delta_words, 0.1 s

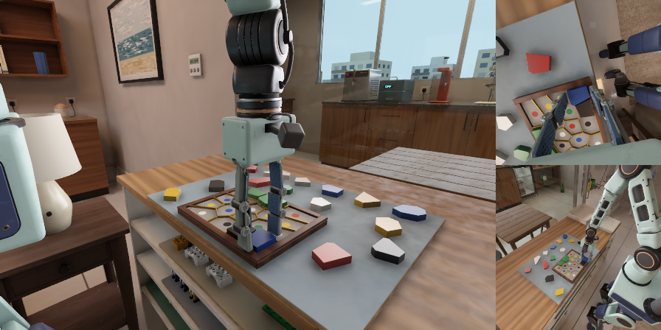R 16 219 370, 1 100 0, -76 1 -65, 53. Base. Camera 271, -1 29 96, 100 2 0

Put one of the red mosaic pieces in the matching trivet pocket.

R up 4 open 7 B500500500
